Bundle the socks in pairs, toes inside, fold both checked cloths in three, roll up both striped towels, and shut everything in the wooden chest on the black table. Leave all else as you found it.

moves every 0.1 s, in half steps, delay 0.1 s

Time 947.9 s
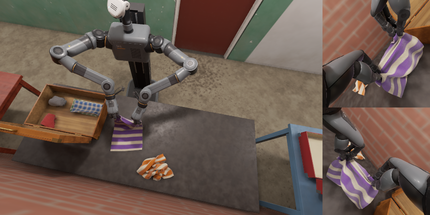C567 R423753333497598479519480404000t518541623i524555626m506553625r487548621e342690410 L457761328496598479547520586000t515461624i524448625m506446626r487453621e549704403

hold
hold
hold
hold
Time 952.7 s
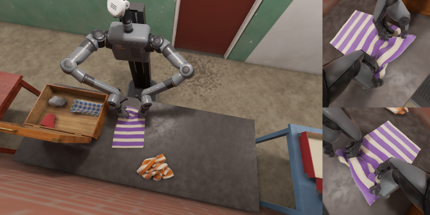C567 R427803362507587549520547414039t517519623i526575624m506574625r485570621e350707402 L463803365507587548545454577035t517482624i526429623m506431622r485429621e544711398

R501492493t500502500m500499500 L499500494506500499500t500498500i501489500m500486502
R499492492503500500500i500499500r500501500 L498498493t500498500m500488503
R498492493503500500500i500499500 L498496493506500499500i500495501
R499490494503500500500 L498496496m500492503r500501500
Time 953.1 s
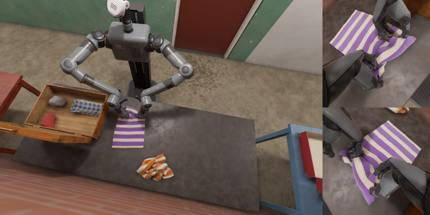C567 R427801361508586551520549415037t517520623i526573625m506573625r485573621e350707402 L463801364508586551544451575041t517480624i527421623m506424624r485424621e543710398

R499490494 L498494496i500499502m500494503r500502500
R498488499493502502500 L498490499494498501500i500501501r500503500
R498484503485502503500e488480508 L500486500484498500500i500503501m500497502
R498482506479502504500 L499484504479498501500i500504501m500500501e517490514
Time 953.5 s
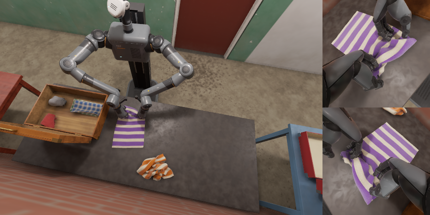C567 R426799360507588547519545413036t517521623i526573625m506573625r485573621e349704403 L463799363507588547544455578043t517480623i526421625m506419626r485426621e545710399

R498482506478502505500 L499480504478498503500i499505500m500502500
R498482506479504504500 L499480504479498504500i500505500m500505499
R495484506479504504500 L501486506479496504500m500506498
R494488513476502504500 L499488507476494501500m500505498
